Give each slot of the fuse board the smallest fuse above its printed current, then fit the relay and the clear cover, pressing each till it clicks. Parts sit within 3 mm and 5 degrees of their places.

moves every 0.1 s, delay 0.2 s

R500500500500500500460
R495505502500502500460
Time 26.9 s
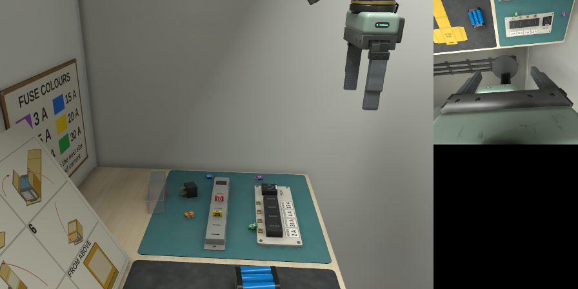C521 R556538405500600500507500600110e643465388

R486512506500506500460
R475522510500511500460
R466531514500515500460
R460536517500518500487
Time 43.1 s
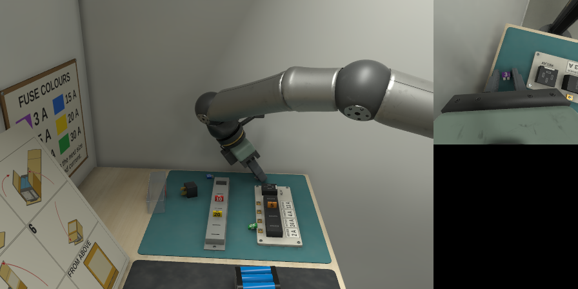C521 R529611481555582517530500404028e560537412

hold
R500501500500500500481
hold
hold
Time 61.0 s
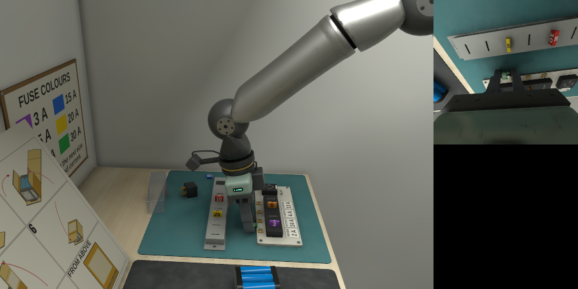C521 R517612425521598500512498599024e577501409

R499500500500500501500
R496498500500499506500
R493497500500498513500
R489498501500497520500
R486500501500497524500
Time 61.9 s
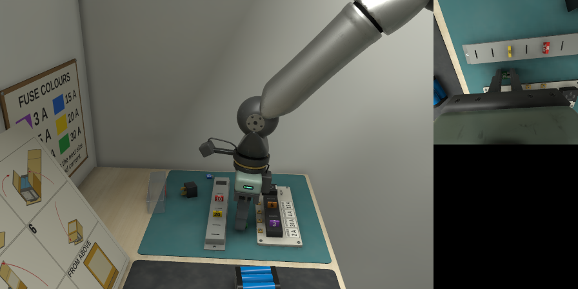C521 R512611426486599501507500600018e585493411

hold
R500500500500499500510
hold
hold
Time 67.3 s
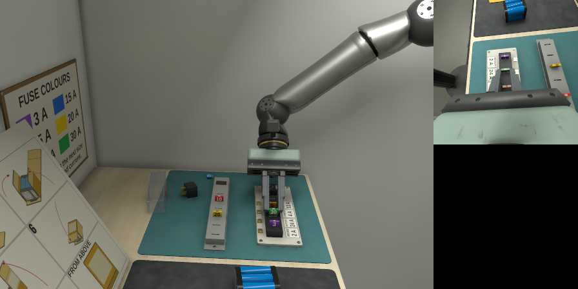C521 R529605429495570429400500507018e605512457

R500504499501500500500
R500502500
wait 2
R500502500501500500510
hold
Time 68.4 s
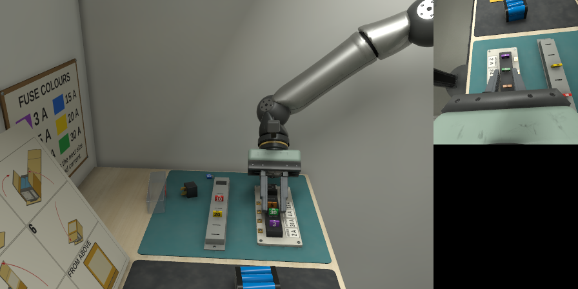C521 R530605429495570429400500507027e605513457

R500495498527500498500
R500496498533500498500
R500495499535500498500
R500495499531500498500
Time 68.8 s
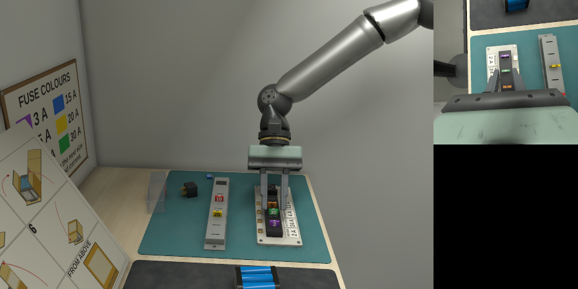C521 R529604429497586449400501507028e604501447

R499496499526500499500
R500497500518500499500
hold
R500500501
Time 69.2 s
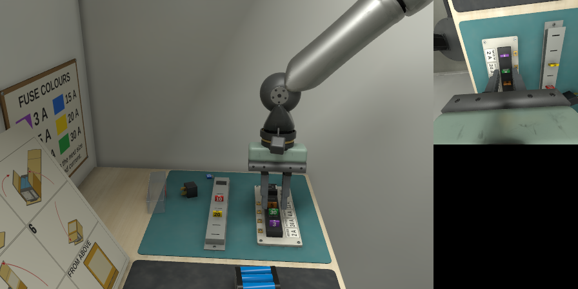C521 R529602428500600493400500507028e599487423

hold
hold
hold
R500500500500500500472
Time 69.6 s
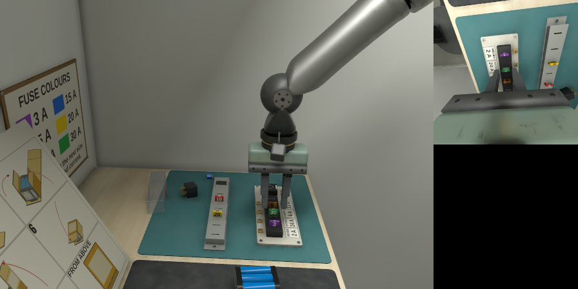C521 R529602428501600500400501507028e599486420

hold
hold
hold
R500501500
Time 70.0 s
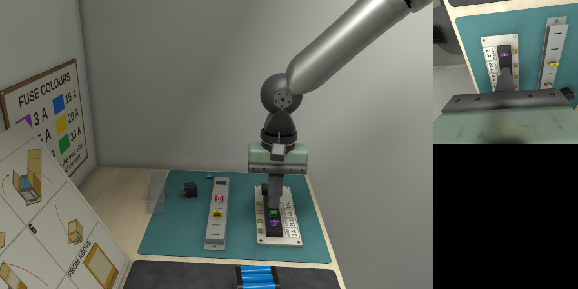C521 R529602428501600500400501507000e599486420

R500504499
R500508499501499500500
R500508499
R500507500
R500510500
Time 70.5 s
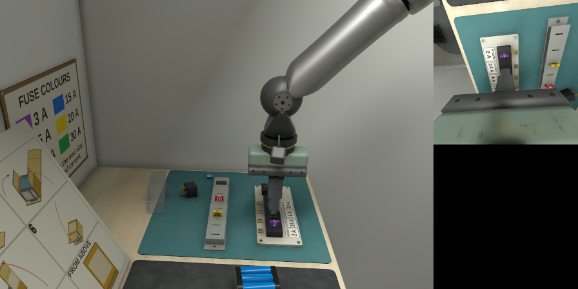C521 R529603428500600500400500507000e598486420

R500512500
R500514500499500500500
R500513500
R500506500
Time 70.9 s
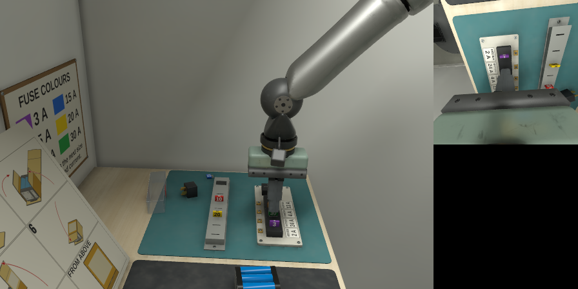C521 R529604428500600501400500506000e597487419

R500501500
R500500500
hold
hold
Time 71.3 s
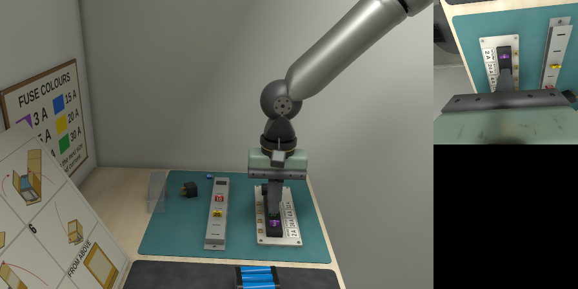C521 R529604428500600500400500506000e597487420

R496494506501510501528
R492488513503521501500
R487488520504533501500
R483491525504542503500
R481495528505546504500
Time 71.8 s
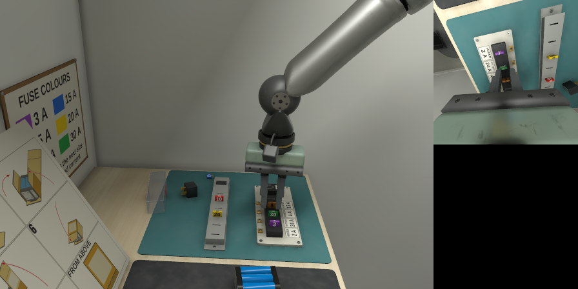C521 R528602431500600502402499522028e597486418

R481497529505547505500
R480499529505547506500
R481500529505547507500
R481501529504547508500
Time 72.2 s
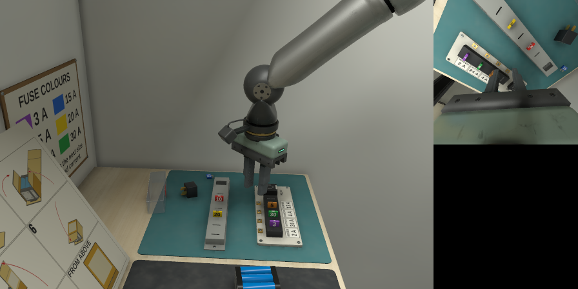C521 R520599443498600510438491578028e591489414

R481502529504546509500
R481503529504546510500
R481503529504546511500
R481503529504546512500
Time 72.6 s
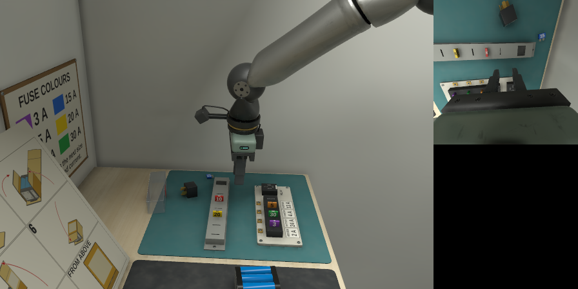C521 R512599456497598518507482598028e583495411

R481504529504546513500
R481506528503545515500
R482506528503543515500
R485506523502535512500
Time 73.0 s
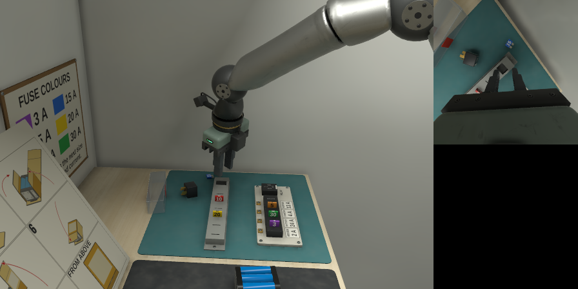C521 R503601469496596527572484568028e574505409

R489506515502525509500
R495504508501513505500
hold
R500500501500500501500
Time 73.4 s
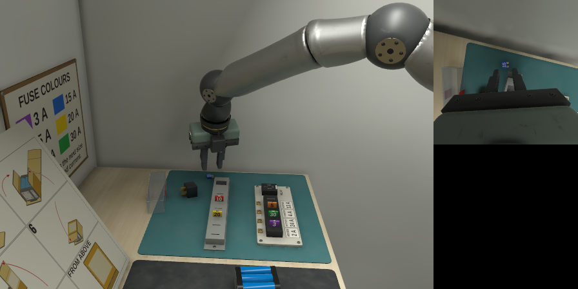C521 R497604479495594533598498520028e568515410

hold
hold
R500505503
R499511506
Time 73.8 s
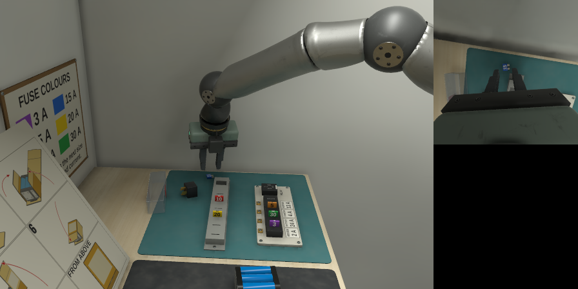C521 R496604480494594533598500517028e568516410

R499515506
R500516505501500500500
R500512503
R500507501
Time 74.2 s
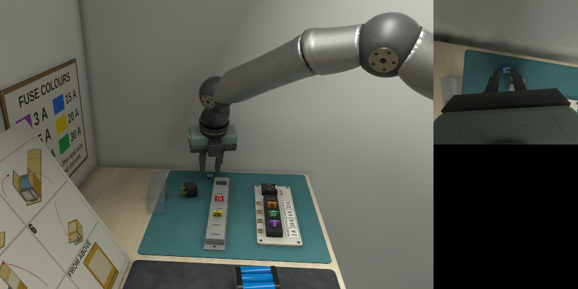C521 R496608482494594533598500517028e567519412

hold
hold
hold
R500500500500500500480
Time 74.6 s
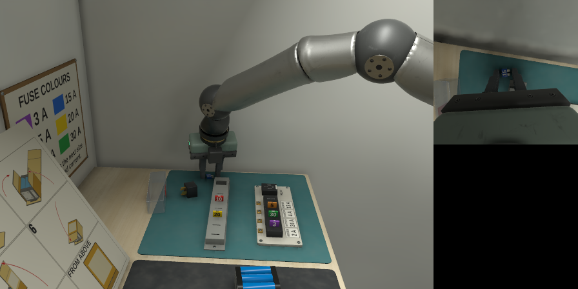C521 R496612483494594534598500517028e566521412

hold
hold
hold
R503494498500498500500
R510483494499493499500
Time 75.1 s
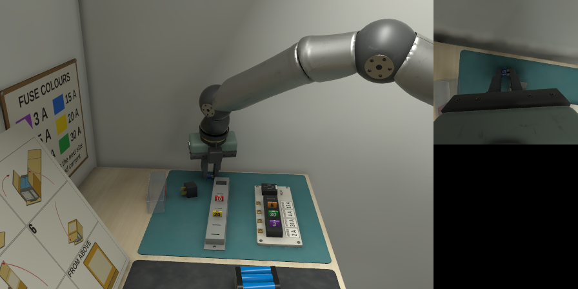C521 R496612483494594534598500517018e566521412

R522480487499485499500
R536489478499474500500
R542500473499470500500
R537511476500474500500
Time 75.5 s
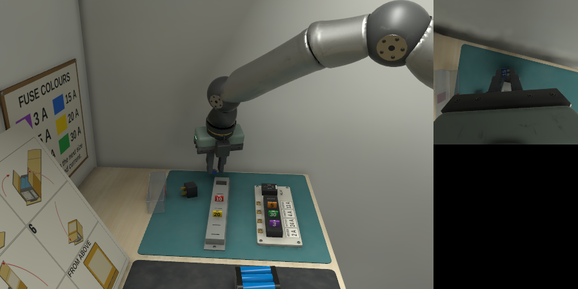C521 R501606480491594533596500529018e570511410

R525518483500481500500
R513514491500490500500
R505507497
R501503500500499499500
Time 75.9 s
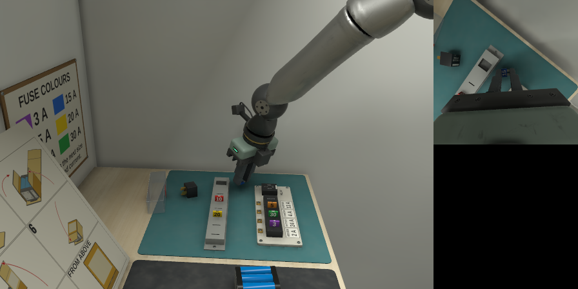C521 R516610469478594527577500563018e583495412

hold
R500500500
hold
R500500500500501500510
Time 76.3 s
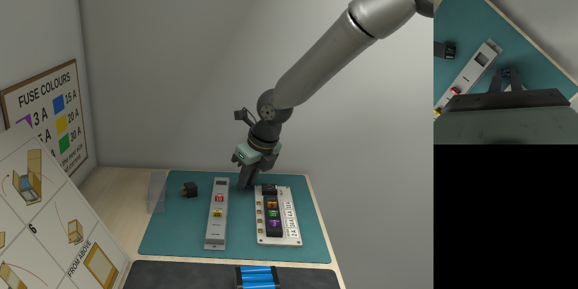C521 R517611469478594526575500566018e584495413

hold
hold
hold
R500498500501498499500
R500495500503494496500
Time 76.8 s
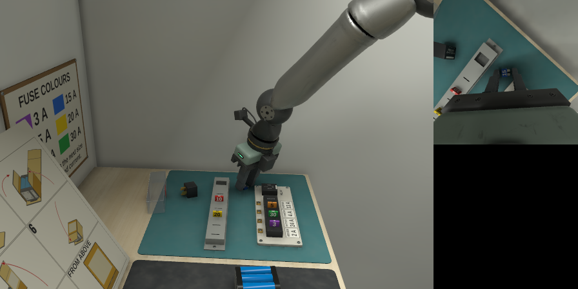C521 R517611469478594526576500566028e584495413

R500492500505487489500
R500491499507478479500
R500492499508471472500
R500494500508469469500
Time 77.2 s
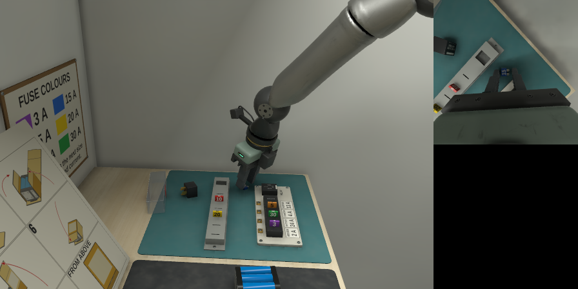C521 R517609469483595528568491573028e583495411

R501497500505468468500
R500499499502468467500
R500500500500470467500
R500502500497471466500
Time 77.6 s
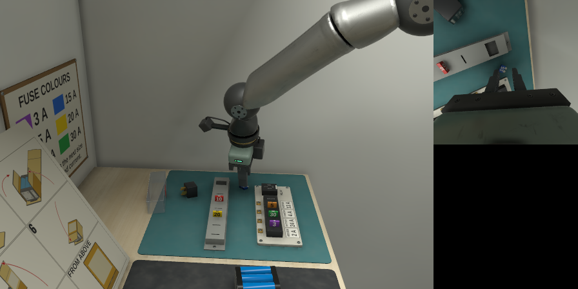C521 R517607468512593536516463591028e576503408

R501504500495472465500
R501507500493474466500
R500508499492479471500
R500509500494487481500
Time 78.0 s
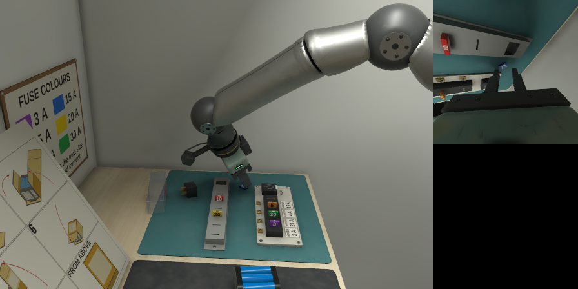C521 R518607468540581543457475587028e567517410

R501507500497494491500
R501503500
hold
hold
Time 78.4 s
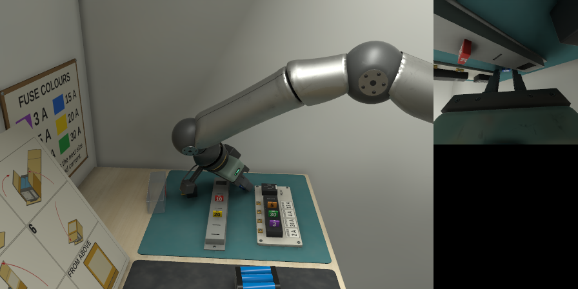C521 R518611468553571546435500576028e562529411

R500500500500500500481
hold
hold
hold
R500497499503502503500
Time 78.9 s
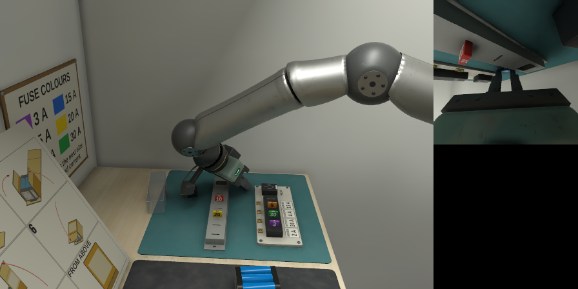C521 R518611468554571547434500575018e562529411

R502490496508507509500
R505485492513514516500
R507484488519522525500
R508486485523527531500
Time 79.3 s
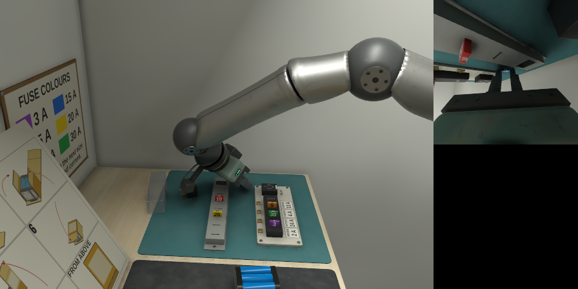C521 R518609468551571548438492578018e563526409

R508489484523529533500
R508492485521530534500
R509494485519530535500
R509495484518530536500
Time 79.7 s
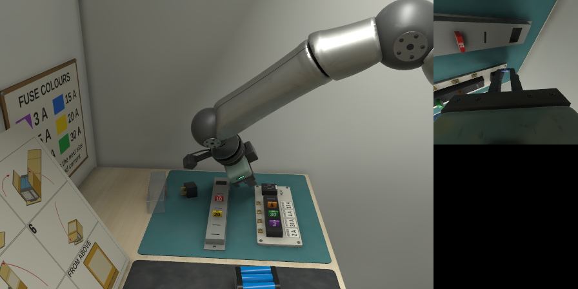C521 R521603461539574555484447583018e567511396

R508496484517530536500
R508498485515530537500
R509499485513530538500
R509501485512529539500
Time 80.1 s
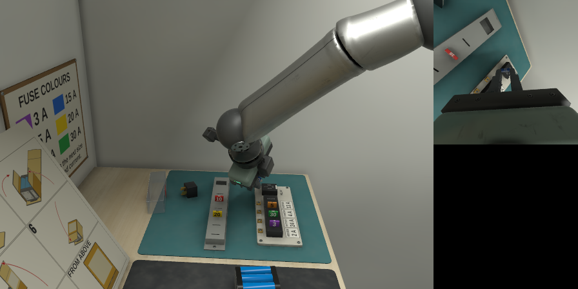C521 R525601454525574562552436556018e573503381

R508503485510529539500
R507505487508525534500
R505506491505518525500
R503506494503510515500
